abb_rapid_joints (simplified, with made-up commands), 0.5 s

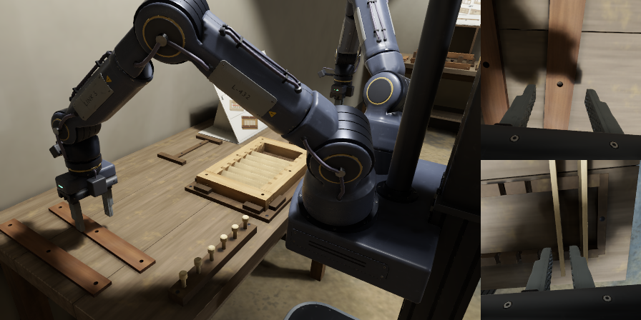R joints 19 29 -47 100 15 42 -68, 296 -548 898, 0 0 -100, 0 -100 0, 21. L joints 22 44 0 80 -24 50 -11, 519 402 866, 0 0 -100, -6 -100 0, 60. Torso joints 540. Base. Camera -97 773 1338, 48 -76 -44, -84 -55 2
T_ROB_R: MoveAbsJ [18.6,29.0,-46.7,99.8,15.3,42.5,-68.1], v10, fine, tool0;
T_ROB_R: g_MoveTo 20.8;
T_ROB_L: MoveAbsJ [22.5,44.2,0.1,79.8,-24.3,50.4,-11.3], v10, fine, tool0;
T_ROB_L: g_MoveTo 59.7;
Set_torso [540.4];
Set_base [0.0,0.0,0.0];

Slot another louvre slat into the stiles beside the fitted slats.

T_ROB_R: MoveAbsJ [22.0,32.1,-43.7,100.5,17.7,38.6,-70.1], v60, fine, tool0;
Set_base [0.0,0.1,0.0];
